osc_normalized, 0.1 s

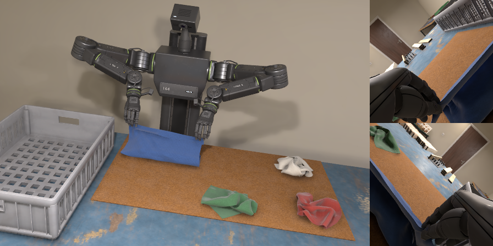R 464 -140 112, 20 4 -98, 96 20 21, 0, tips 12 35 106, 18 44 106, 2 40 106, -10 38 102, -23 40 91. L 484 140 102, 22 -5 -97, -95 21 -22, 0, tips 14 -37 105, 18 -48 105, 5 -43 107, -11 -38 102, -23 -40 92. Base. Camera 1905 178 807, -91 -7 -41, -12 99 10

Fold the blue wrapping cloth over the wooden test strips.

[-0.026, 0.003, -0.054, -0.003, 0.001, 0.013, 1.00, 0.000, 0.000, 0.000, 0.000, 0.000, 0.000, 0.000, 0.000, 0.000, 0.000, 0.000, 0.000, 0.000, 0.000, 0.000, -0.020, -0.002, -0.040, 0.002, -0.020, -0.001, 1.00, 0.000, 0.000, 0.000, 0.000, 0.000, 0.000, 0.000, 0.000, 0.000, 0.000, 0.000, 0.000, 0.000, 0.000, 0.000, 0.000, 0.000, 0.000]
